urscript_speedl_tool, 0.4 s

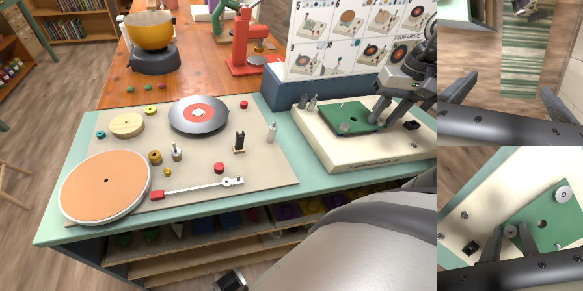R 400 319 376, 0 100 0, -97 0 26, 29. L -429 185 -52, 0 100 0, 4 0 -100, 110. Base. Head -32 48. Camera 396, 0 74 67, 100 0 0

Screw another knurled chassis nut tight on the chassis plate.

speedl(in_tool([-0.001, -0.001, 0.000, -0.01, -0.01, -0.06]), a=5) # right
rq_move(229) # right
speedl(in_tool([0.000, 0.000, 0.000, 0.00, 0.00, 0.00]), a=5) # left
rq_move(0) # left
set_base([0.000, 0.000, 0.000])
set_head([0.00, 0.00])
